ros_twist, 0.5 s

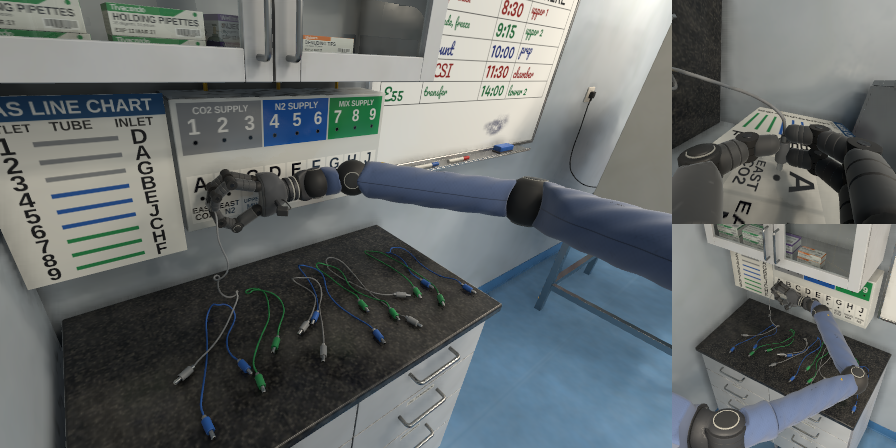R 1021 -139 300, 38 92 -8, -8 12 99, 5, tips 0 -16 159, 15 10 159, -15 13 160. Base. Camera 412 259 644, 50 -73 -47, -80 -59 7

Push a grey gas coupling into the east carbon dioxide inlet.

twist: {linear: {x: 0.003, y: 0.001, z: 0.001}, angular: {x: 0.00, y: 0.01, z: -0.01}}
gripper: {position: 0.000}
thumb: {thumb_x: 0.000, thumb_y: -0.009, thumb_z: 0.008}
index: {index_x: 0.000, index_y: 0.007, index_z: 0.007}
middle: {middle_x: 0.000, middle_y: 0.009, middle_z: 0.004}
cmd_vel: {linear: {x: 0.000, y: 0.000}, angular: {z: 0.002}}
